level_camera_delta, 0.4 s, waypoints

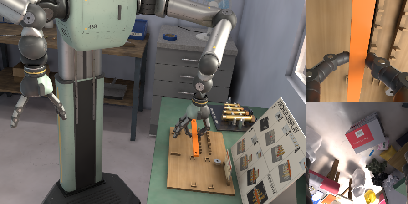R -317 540 935, 0 100 0, 82 0 57, 126, tips 0 -75 145, 23 74 147, 0 74 147, -23 74 147. L 232 719 1197, 2 100 4, 100 -1 -5, 16, tips 0 18 144, 23 -80 144, 0 -16 146, -23 -81 143. Camera 788, 4 44 90, 100 -8 0

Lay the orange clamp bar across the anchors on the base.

R499500500500501500500 L559490575503502498485t500488495i500503501m500520491r500504502
